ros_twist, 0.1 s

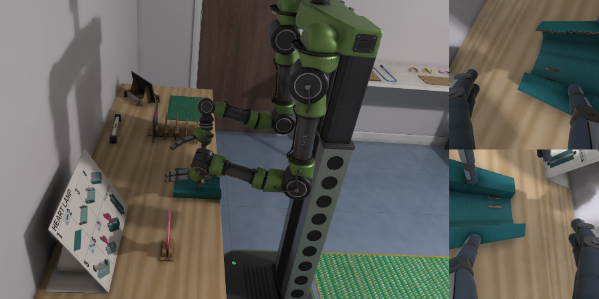R 432 -126 115, 56 45 -70, 79 -3 62, 126, tips 0 -74 146, 12 74 147, -12 74 147. L 441 15 84, 56 -45 -70, -83 -32 -46, 126, tips 0 75 146, 12 -74 147, -12 -74 147. Base. Camera 443 1379 1098, -10 -85 -53, -99 5 10

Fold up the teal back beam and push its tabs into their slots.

right_twist: {linear: {x: -0.001, y: -0.039, z: -0.046}, angular: {x: 0.00, y: 0.00, z: 0.00}}
right_gripper: {position: 0.126}
right_thumb: {thumb_x: 0.000, thumb_y: 0.000, thumb_z: 0.000}
right_index: {index_x: 0.000, index_y: 0.000, index_z: 0.000}
right_middle: {middle_x: 0.000, middle_y: 0.000, middle_z: 0.000}
left_twist: {linear: {x: 0.000, y: 0.000, z: 0.000}, angular: {x: 0.00, y: 0.00, z: 0.00}}
left_gripper: {position: 0.126}
left_thumb: {thumb_x: 0.000, thumb_y: 0.000, thumb_z: 0.000}
left_index: {index_x: 0.000, index_y: 0.000, index_z: 0.000}
left_middle: {middle_x: 0.000, middle_y: 0.000, middle_z: 0.000}
cmd_vel: {linear: {x: 0.000, y: 0.000}, angular: {z: 0.00}}
